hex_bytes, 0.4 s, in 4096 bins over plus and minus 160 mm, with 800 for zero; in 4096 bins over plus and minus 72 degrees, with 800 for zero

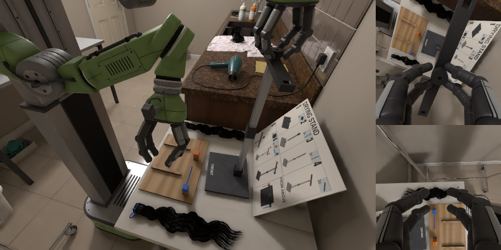R -61 329 268, -12 91 -41, -96 0 28, 32, tips 18 -24 146, 18 24 147, -18 24 147, -18 -24 147. L 206 135 425, 2 100 1, 99 -2 14, 21, tips 19 18 147, 18 -18 147, -18 -18 147, -18 18 146. Base. Camera 650, 0 65 76, 100 0 0

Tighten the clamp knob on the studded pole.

800800800800800800BF78008008008008008008008008008008008008008068018048002DBD5C800800800800800800800800800800800800800800800
